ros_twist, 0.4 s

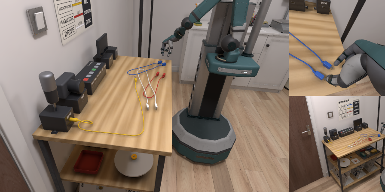R 59 -397 69, 38 -6 -92, -58 -79 -19, 17, tips 15 25 124, 15 69 125, 6 44 75. Base. Camera 1284 -403 525, -83 -8 -55, -13 99 5

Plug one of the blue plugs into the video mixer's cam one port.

twist: {linear: {x: -0.003, y: 0.000, z: 0.000}, angular: {x: 0.00, y: 0.00, z: 0.00}}
gripper: {position: 0.017}
thumb: {thumb_x: 0.000, thumb_y: 0.000, thumb_z: 0.000}
index: {index_x: 0.000, index_y: 0.000, index_z: 0.000}
middle: {middle_x: 0.000, middle_y: 0.000, middle_z: 0.000}
cmd_vel: {linear: {x: 0.000, y: 0.000}, angular: {z: 0.000}}
